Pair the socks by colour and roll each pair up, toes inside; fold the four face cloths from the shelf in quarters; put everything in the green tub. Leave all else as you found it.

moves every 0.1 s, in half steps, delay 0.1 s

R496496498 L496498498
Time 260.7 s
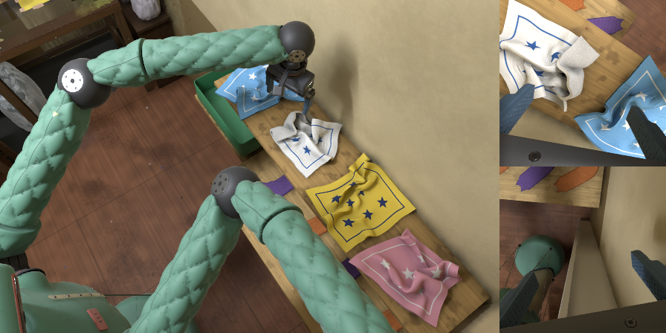C564 R547687231500600500578500438110e485688323 L521708400500600500422500562110e395670385

R497496500 B499501500
L496496498 B497502500
R494496500 B495503500
B494504500
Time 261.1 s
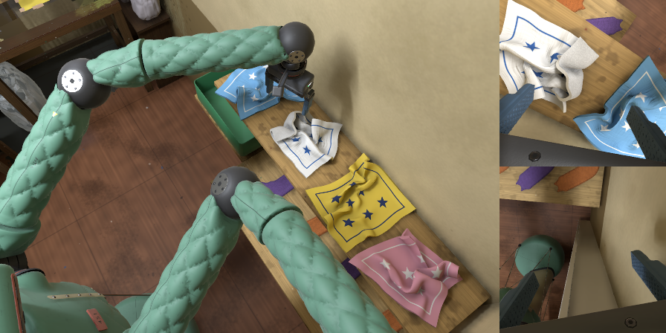C564 R546687230500600500578500438110e484688323 L520708400500600500422500562110e394670385

B494505500
B495504500
L498500501 B496502500
hold
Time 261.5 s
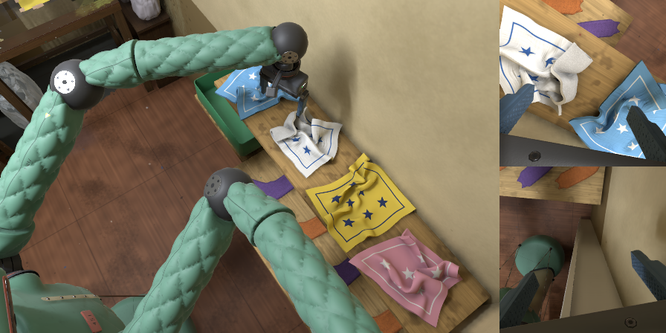C564 R542687230500600500578500438110e482688322 L517707399500600500422500562110e391670384

hold
B499501500
B497502500
B496503500
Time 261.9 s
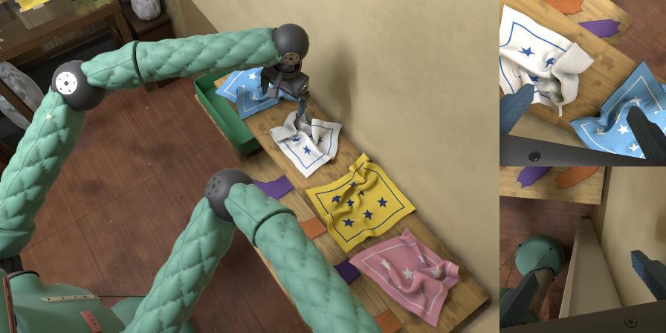C564 R543688229499600500578500438110e481688321 L517708399499600500422500562110e391670384

B497503500
B496503500
B496502500
B496502500
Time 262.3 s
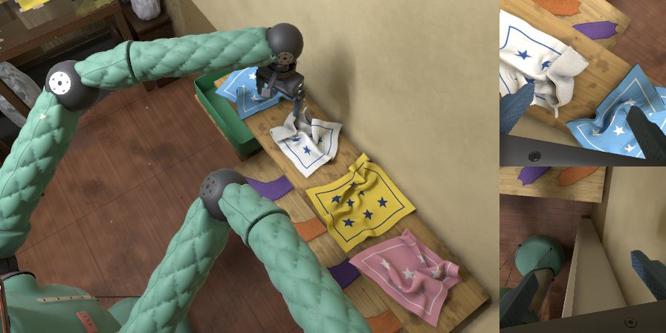C564 R540687229500600500578500438110e479687321 L514707398500600500422500562110e389670384

B496503500
B496503500
B497502500
hold
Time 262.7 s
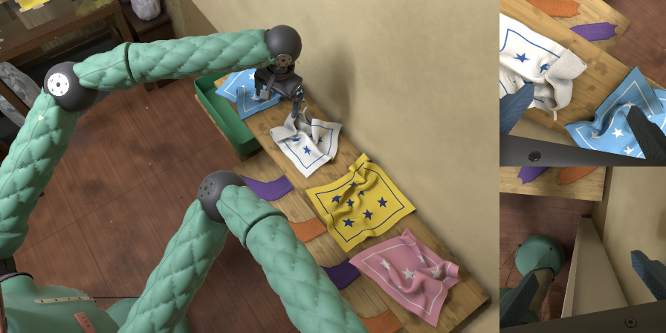C564 R538687228500600500578500438110e477688320 L512707397500600500422500562110e387670383

B499501500
hold
hold
hold
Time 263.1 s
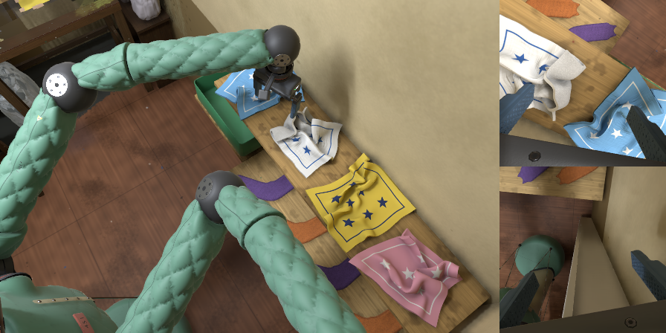C564 R538687228500600500578500438110e477688320 L513708397500600500422500562110e387670383

R494496500
hold
L496498498
hold
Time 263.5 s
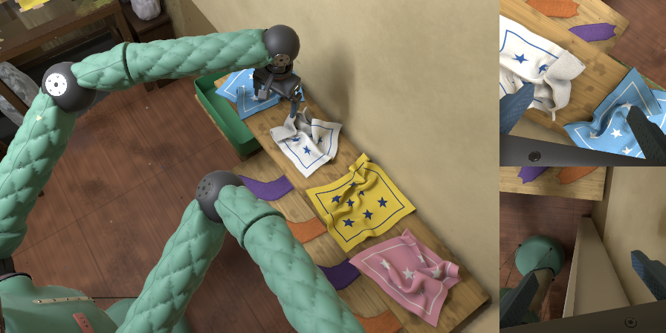C564 R538687228500600500578500438110e477688320 L512708397500600500422500562110e386670383

hold
hold
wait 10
R496494498 L496494498
R496484498e501502507 L496484498e520504496
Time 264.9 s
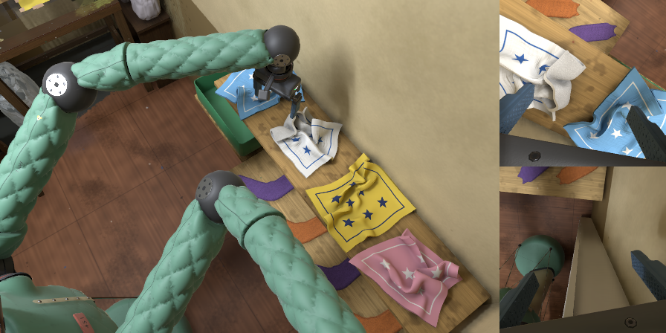C564 R538687228500600500578500438110e477688320 L512708397500600500422500562110e387670383

R496470498e501488507 L496470498e520488496
R494456500e501474507 L494456500e520476496
R494446500e501470504 L494446500e522474495
R497442500e501468504 L494444500e523474493
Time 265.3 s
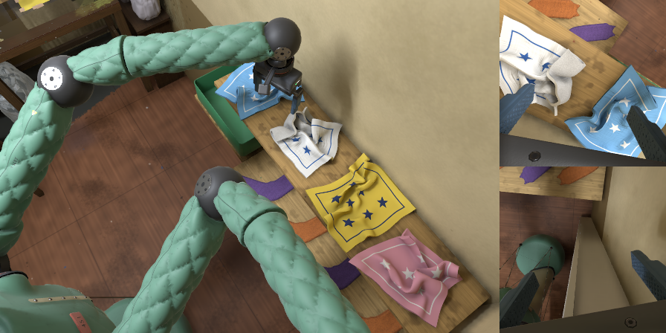C564 R538681228500600500578500438110e477682320 L512701397500600500422500562110e386665383

R497448500e501470504 L496450498e523474493
R497454500e502474506 L497456500e523476496
R496456498e501474507 L497456500e523476496
R496456498e501474507 L497456500e523476496
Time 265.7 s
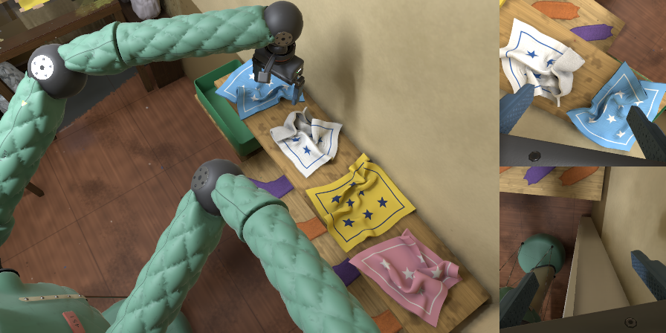C564 R538671228500600500578500438110e477673320 L512691397500600500422500562110e387655382

R494454500e501472507 L494454500e522474495
R494454500e502472506 L494454500e522474495
R496456498e502476506 L494458500e523478496
R496456498e502474506 L496456498e523478496
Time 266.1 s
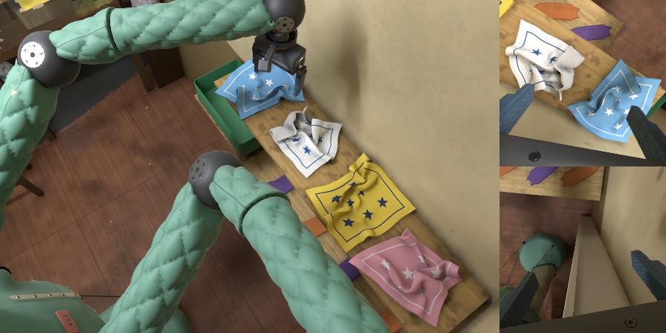C564 R538662228500600500578500438110e477664320 L512682397500600500422500562110e386646382

R497456500e501474507 L496456498e524476495
R497454500e501474507 L497456500e524476495
R496458498e501476507 L496458498e523476496
R496466498e501480510 L496466498e520478499
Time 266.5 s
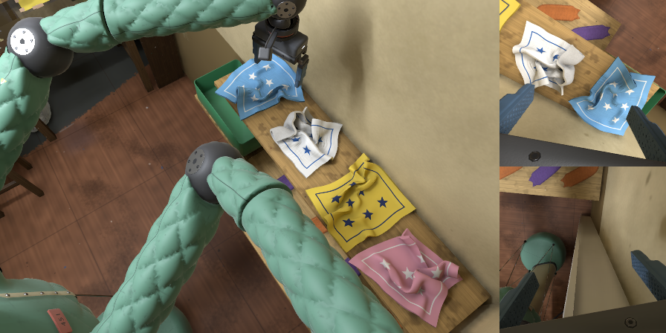C564 R538652228500600500578500438110e477653320 L512672397500600500422500562110e386635382

R494480500e501494510 L494480500e521494497
hold
hold
hold
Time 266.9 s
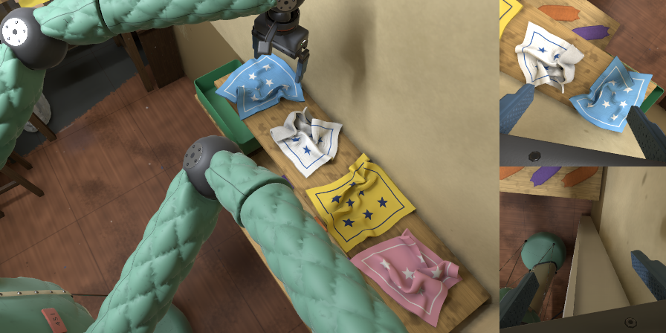C564 R538650228500600500578500438110e477650321 L512670397500600500422500562110e386632383

hold
hold
B500501500
B501502500
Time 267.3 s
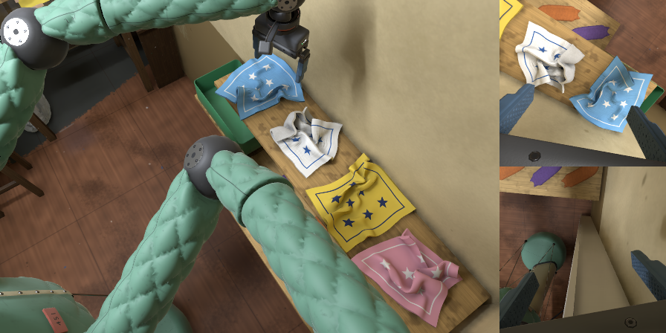C564 R538650228500600500578500438110e477650320 L512670397500600500422500562110e386632383

B502503500
hold
hold
hold
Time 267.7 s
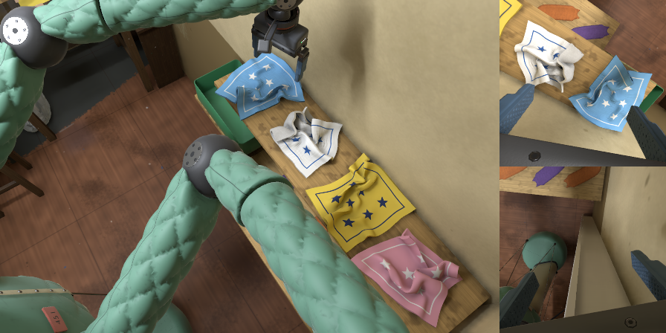C564 R538650229499600502579502439110e476649321 L512670398500600500422500562110e386632384

hold
R494496500500500500500 L494498500
L494498500
R496496498
hold
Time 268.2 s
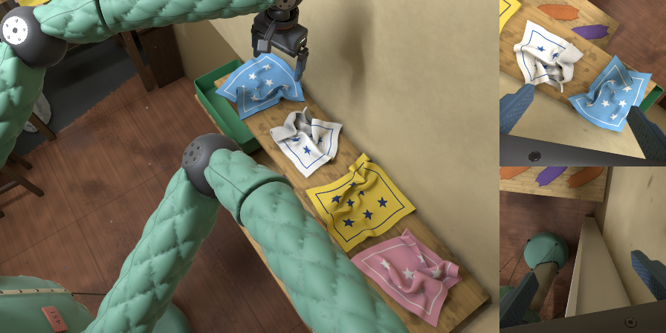C564 R538650229499600502580503439110e476649321 L512671398500600500422500562110e385632384

hold
hold
hold
hold
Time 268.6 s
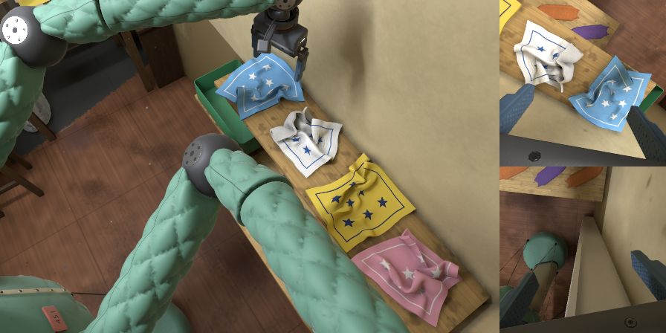C564 R538650229499600502579502439110e476649321 L512670398500600500422500562110e386632384

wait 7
R497498497e495508507
R500498497499502498500e488500508
R502496496497502497500e485496507
R503496497497502497500e484494506
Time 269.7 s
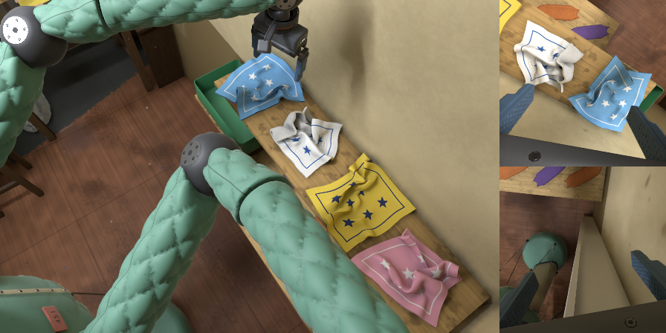C564 R538650229499600501579502439110e475647321 L512670398500600500422500562110e386632384

R507496502e484494506
R511496506e484494506
R519498513e479484503
R522498516502502499500e472474501 L496498498
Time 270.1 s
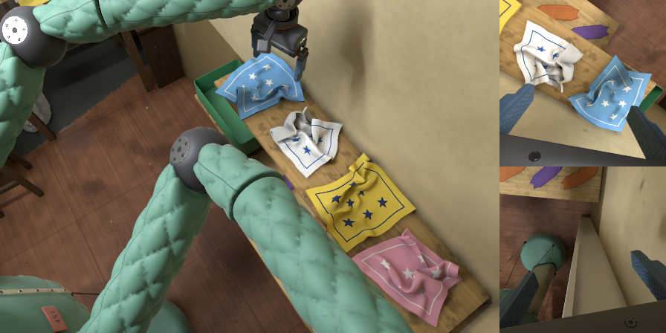C564 R540650229500600500578500438110e472643321 L512670398500600500422500562110e386632384

R525496520503500497500e473474499
R527494522503500497500e487486500
R530496522503500497500e490488498
R531498521503500497500e486482496
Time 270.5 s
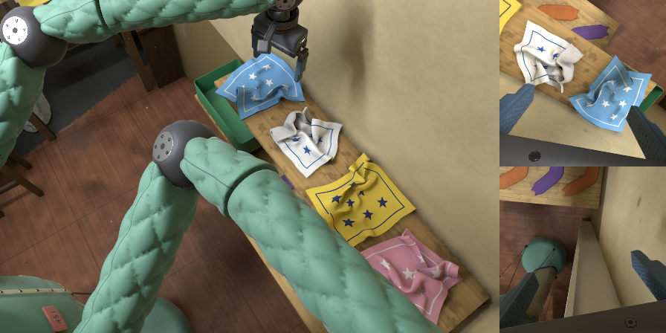C564 R547650234501600502578500437110e466634319 L512670398500600500422500562110e386632384

R528498521502500496500e493490498
R524496519503500495492e503506503
R518500524505500496500e505516506
R512500529506500495490
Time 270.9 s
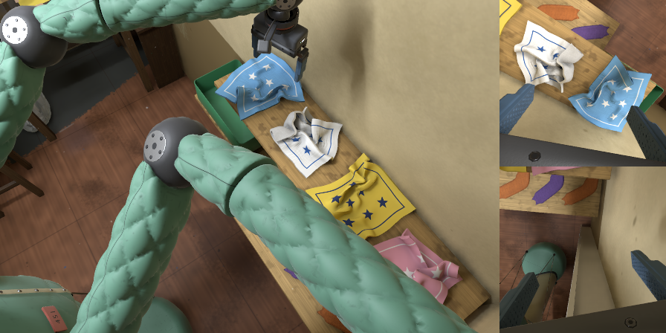C564 R553650238503600504578500438104e464631318 L512670398500600500422500562110e386632384

R506498537508500493500
R501500547509500492492
R496502554509500492500
R492502555509500492492
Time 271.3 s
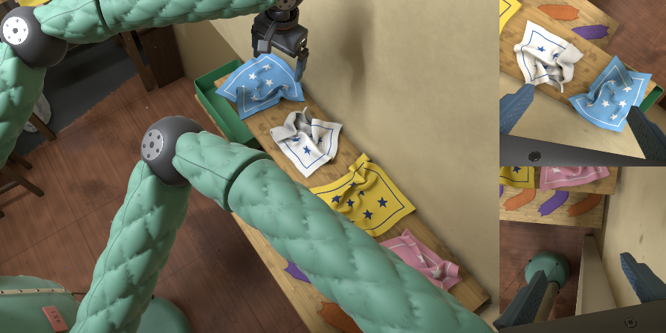C564 R556651246507599509578500438086e462633320 L512671398500600500422500562110e385632384

R491500550508500493500
R491500545508500493492
R492500533506500495500e482512516
R494498521
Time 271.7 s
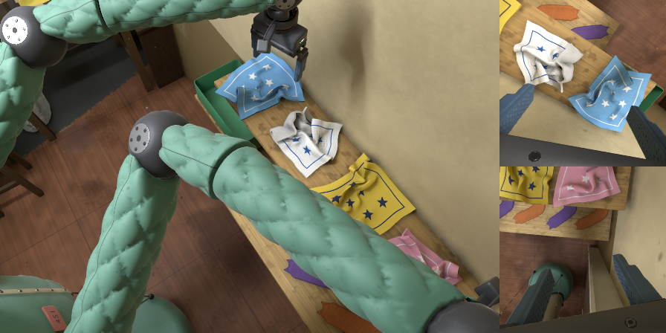C564 R555652257512598514578500437070e456635324 L512670398500600500422500562110e386632384

R495496510
R494498502502500499500
hold
hold
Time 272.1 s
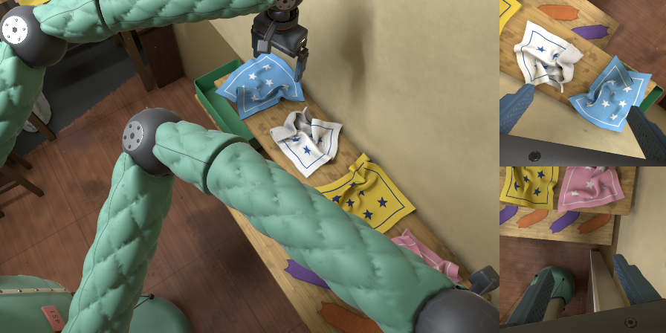C564 R555653260513598516578500437070e453635325 L512670398500600500422500562110e386632384

R496494498
hold
R495494497
R493492498
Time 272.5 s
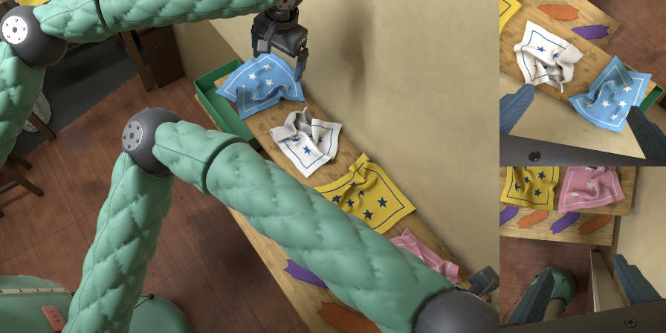C564 R555653260513598516578500437070e453635325 L512671398500600500422500562110e386632384

R493492498
hold
hold
hold
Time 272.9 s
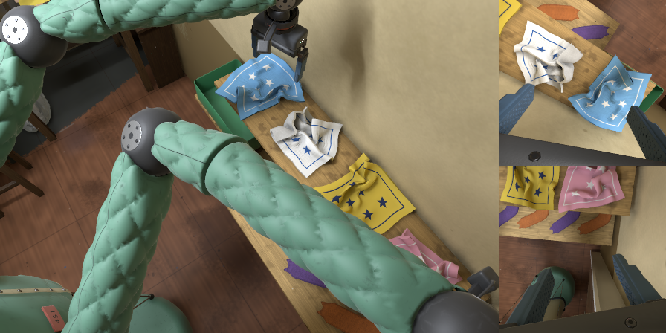C564 R554652260513598516578500437070e453635325 L512670398500600500422500562110e386632384

B499504500
B495515500
R490494501500500500500 B491528500
B487539499
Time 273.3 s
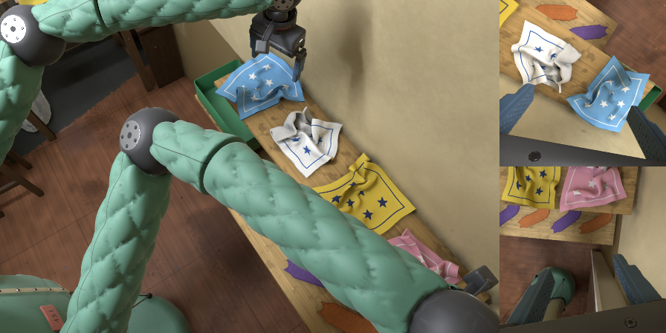C564 R552653261513598516578500438070e450635326 L510671399499600500422499562110e383632385

B485548499
B482555500
B482557500
B482554500
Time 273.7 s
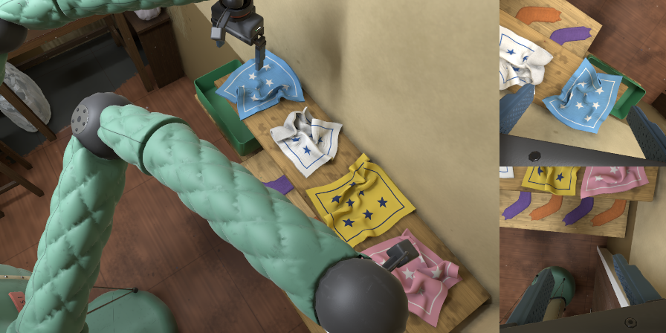C564 R528651269514598516578500438070e430634333 L486670407500600500422500562110e362631393

B485546501
B488537501
B491525501
B495512501
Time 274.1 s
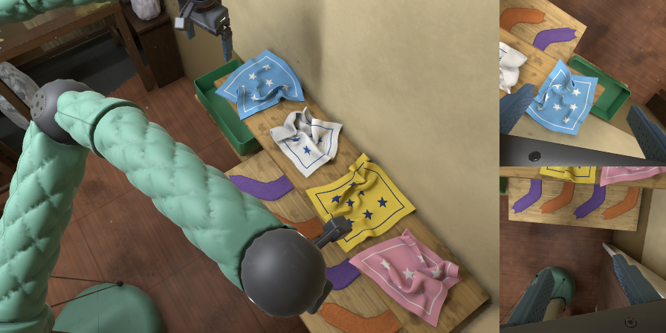C564 R512652276513598516578500437070e413635340 L469671414500600500422500562110e346633399

hold
hold
R500498497
hold
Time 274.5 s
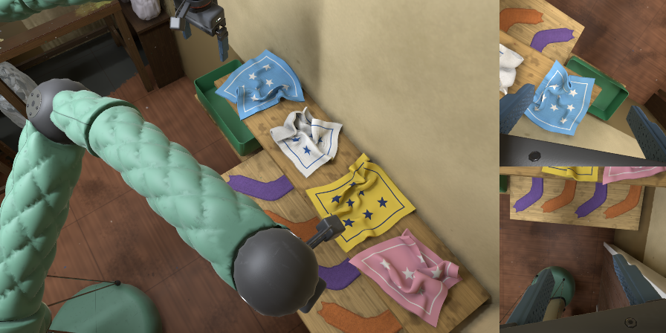C564 R511652276513598516578500438070e409635341 L468671414500600500422500562110e342632400

hold
hold
hold
hold
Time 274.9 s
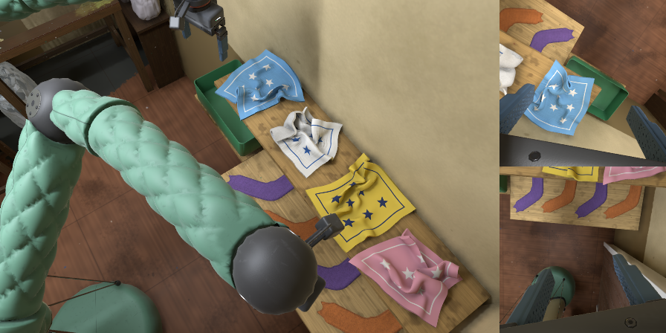C564 R510652276513598516578500438070e409635341 L467670415500600500422500562110e341632400

hold
hold
R499498496499500498500
R501500492497500497500
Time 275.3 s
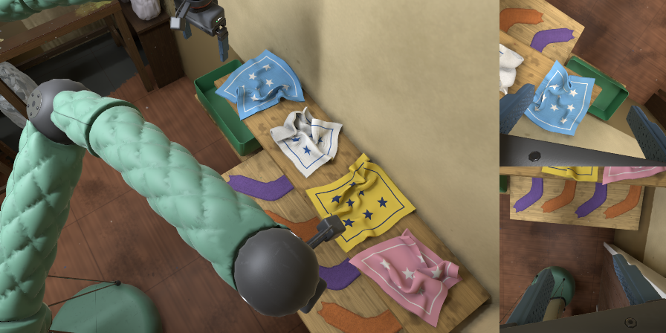C564 R511652276513598516578500438070e409635341 L468671414500600500422500562110e342632400

R504502486493502495500 L492496499
R509506479492504494500
R513508473488504492500
R518510469485504489500
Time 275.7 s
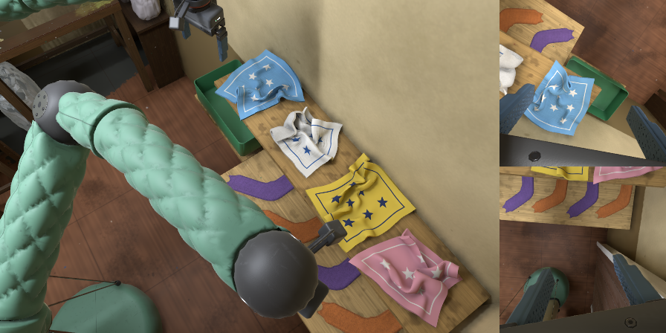C564 R513654272518598510577493436070e412638342 L467670414500600500422500562110e342632400

R520508465481502487500
R518506466478502487500
R517504467474502485500
R515500471473500484500
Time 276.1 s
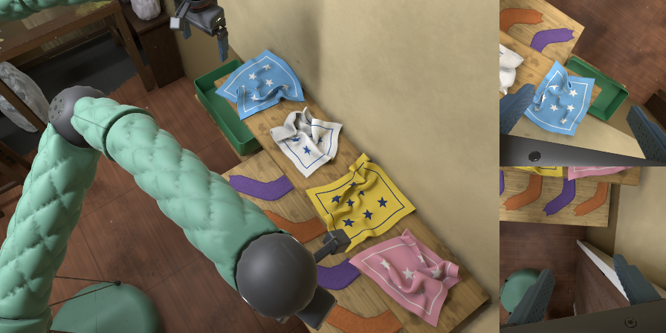C564 R518656266525597497575478437070e414643344 L468671414500600500422500562110e342632400

R513496478470498484500
R513496481467496483500e509586529
R512494490466496485500e522616531
R511494498466494485500e535644528
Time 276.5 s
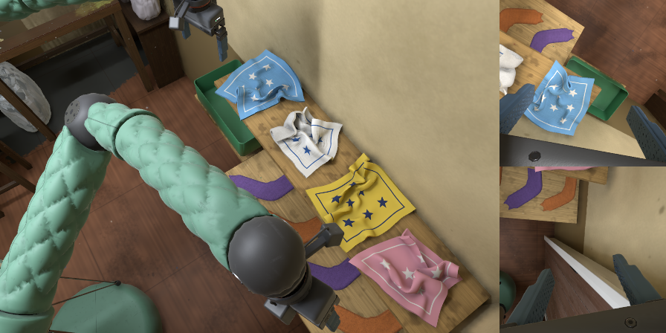C564 R521656261537590477572457446070e415655348 L467670414500600500422500562110e341632400

R509494508463492485500e534660524
R505494515463490487500e533662514
R501494523464490489500e528654505 L496496498
R499494527465490490500e517640501 Le523520496
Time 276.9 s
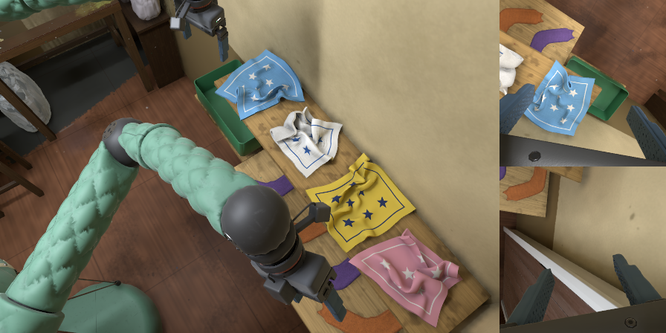C564 R524655263547577457570438464070e421683352 L468671414500600500422500562110e342632400

R498496528468488491500e512628495
R496500530471490494500e514622488
R496500530476492494500e518612481
R497502527480492496500e519602479
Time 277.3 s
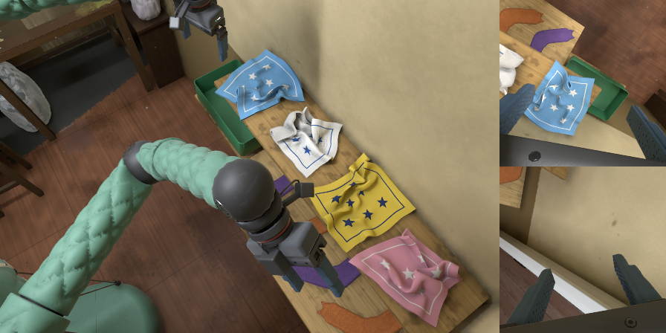C564 R524656270555563445568428485070e425708352 L468670414500600500422500562110e341632400

R497502518485494497500e519574479
R499500511490496498500e514552483
R497498505496498498500e506532489
Re505518493
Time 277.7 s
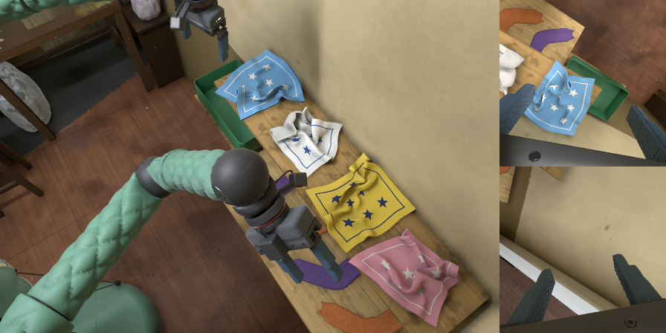C564 R524656274558556441567426494070e428723348 L468670414500600500422500562110e342632400

hold
hold
hold
hold
hold
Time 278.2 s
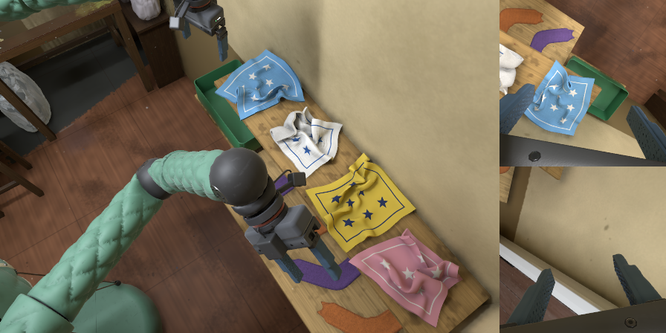C564 R524656274558556442567426495070e429724347 L468670414500600500422500562110e342632400

R497498500
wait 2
R494496500
hold
R496496498e508522491
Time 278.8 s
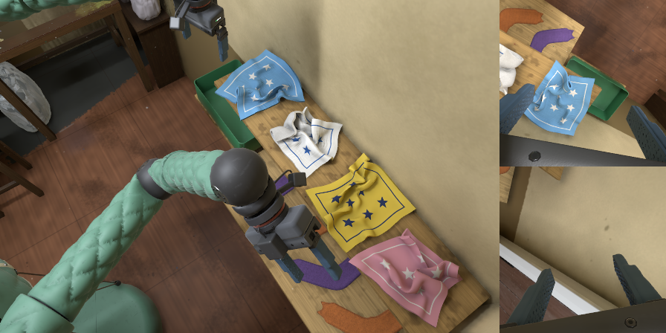C564 R524657274558556442567426495070e429724347 L468670414500600500422500562110e342632400

Re530540474
Re548554458
Re556554452
Re555550450
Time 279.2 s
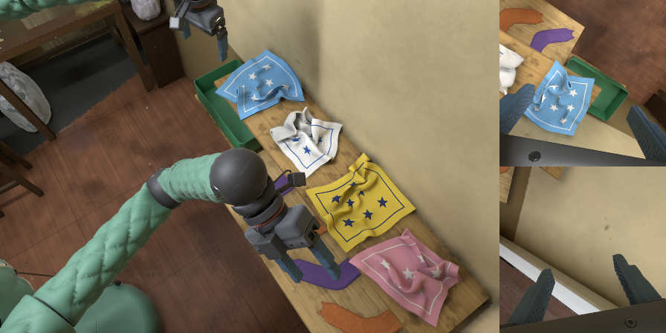C564 R524657274558556441567426495070e435730342 L468670414500600500422500562110e342632400

Re553546449
Re554548443
Re554544440
Re554540437
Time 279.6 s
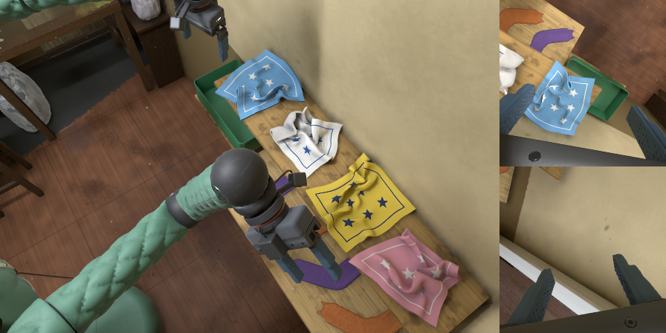C564 R524657274558556441566426495070e450740328 L468670414500600500422500562110e341632400

Re550534441
Re550528438
Re550530433
Re546524437
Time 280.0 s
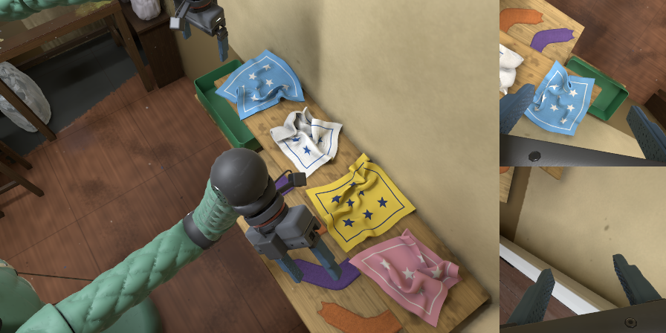C564 R524657274558556441567426495070e462745315 L468670414500600500422500562110e341632400

hold
Re505510488
hold
hold
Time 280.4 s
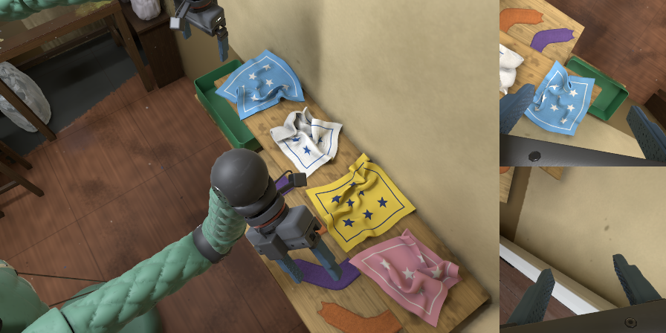C564 R524657274558556441567426495070e465746310 L468670414500600500422500562110e341632400

hold
R496496498500500500497
R497496497497500500500e488510508
R497496497496500498500e482512516
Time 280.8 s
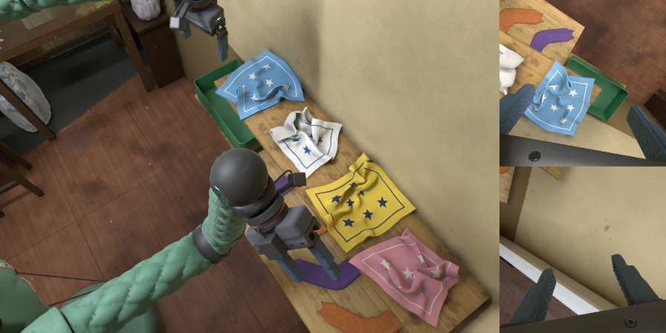C564 R524657274558556441567426495067e465747310 L468670414500600500422500562110e341632400

R496494495492502497500e479518515
R495492494485502495497e478524511
R495492494479502494500e472528514
R496492493476502494500e466532516
